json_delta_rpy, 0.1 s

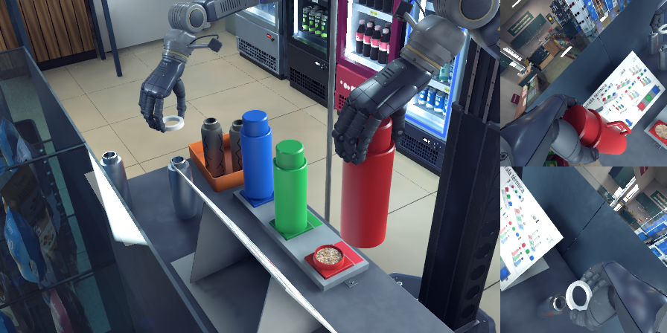R 666 -241 278, 0 0 -100, 89 45 0, 50, tips 16 13 124, 21 78 125, 4 78 125, -12 71 122, -28 73 109. L 506 273 425, 0 0 -100, -98 18 0, 68, tips 15 -5 125, 21 -89 126, 4 -88 125, -12 -82 121, -28 -84 109. Base. Camera 955 801 844, -35 -75 -55, -89 46 -6

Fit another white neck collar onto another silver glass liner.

{"right": {"position": {"x": -1.1, "y": 0.0, "z": -9.0}, "grip": 0.36, "thumb": {"thumb_x": 0.0, "thumb_y": 3.0, "thumb_z": -1.0}, "index": {"index_x": 0.0, "index_y": -1.0, "index_z": 0.0}, "middle": {"middle_x": 0.3, "middle_y": -1.5, "middle_z": 0.7}}, "left": {"grip": 0.56}}
